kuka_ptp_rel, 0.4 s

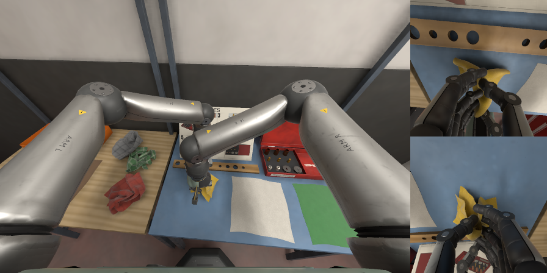R joints 99 3 -112 113 -71 -10 113, 416 21 81, 19 -1 -98, 7 100 0, 1, tips 0 -9 145, 23 -1 145, 0 10 148, -23 1 146. L joints 98 6 -116 83 -70 21 -108, 500 17 82, -19 2 -98, -7 -100 -1, 0, tips 0 9 144, 23 6 144, 0 -9 148, -23 4 144. Torso joints 793. Base. Head 0 45. Camera 138 0 671, 70 0 -71, 0 -100 0

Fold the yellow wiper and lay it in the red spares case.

R: PTP_REL {A1 5.99, A2 0.45, A3 1.42, A4 2.54, A5 0.45, A6 5.37, A7 1.82}
R: GRIP(0.0)
L: PTP_REL {A1 5.04, A2 0.19, A3 -0.44, A4 2.41, A5 0.21, A6 3.96, A7 1.98}
SET_torso({t1 -2.6})
